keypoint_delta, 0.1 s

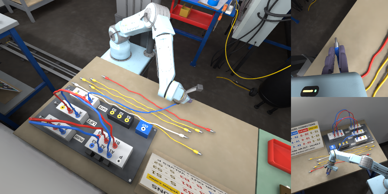R 282 616 414, 72 67 19, 30 -5 -95, 12. Camera 665, 8 82 56, 100 -9 0

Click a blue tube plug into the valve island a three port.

R479464489480521489480519499
